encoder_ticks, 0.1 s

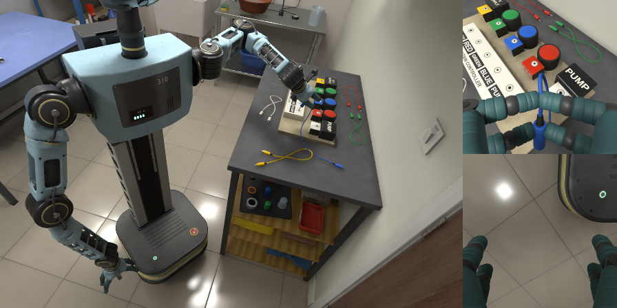R joints 18 30 -99 46 -137 19 146, 203 -291 449, 0 0 -100, 0 100 0, 112, tips 19 -66 131, 19 66 131, -19 66 131, -19 -66 131. L joints 87 120 -93 132 41 -92 -171, 274 611 1029, 6 72 -69, 100 -8 0, 0, tips 19 5 107, 19 -6 107, -19 -11 107, -19 11 108. Torso joints 715. Base. Camera 721 -261 1612, -49 50 -72, 64 76 9
2250,2387,920,2574,494,2266,3714,112,19,-66,131,19,66,131,-19,66,131,-19,-66,131,3040,3413,992,3553,2518,1000,100,0,19,5,107,19,-6,107,-19,-11,107,-19,11,108,715,0,0,2048

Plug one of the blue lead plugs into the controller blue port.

2250,2382,917,2564,503,2263,3707,112,19,-66,131,19,66,131,-19,66,131,-19,-66,131,2897,3480,955,3574,2284,1103,211,0,19,-5,98,19,9,93,-19,7,92,-19,-6,93,717,0,0,2048
